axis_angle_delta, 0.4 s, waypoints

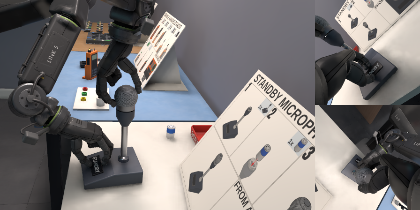R 474 -4 199, 44 4 -90, -89 -9 -44, 47, tips 12 11 105, 20 70 105, 5 71 105, -9 36 47, -18 35 43. L 412 -12 36, 26 3 -97, -97 3 -26, 22, tips 14 -24 103, 20 -59 104, 5 -58 104, -8 -34 52, -17 -33 47. Base. Camera 427 -625 448, 17 90 -40, 98 -15 8

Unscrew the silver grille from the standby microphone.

right position: 0.1 0.0 -0.1; rotation: 0.00 0.01 -1.00 10.0; gripper: 5.3; thumb: 0.0 -0.4 0.0; index: 0.0 0.4 0.0; middle: 0.0 0.4 0.0; ring: 0.0 -0.1 0.0; little: 0.0 0.0 0.0
left position: 0.2 0.1 -0.5; rotation: 0.59 0.77 0.21 0.3; gripper: 3.8; thumb: -0.1 0.8 0.2; index: 0.0 -0.3 0.1; middle: 0.0 -0.4 0.1; ring: 0.0 -0.1 0.0; little: 0.0 0.0 0.0
base: 0.0 0.0 0.0
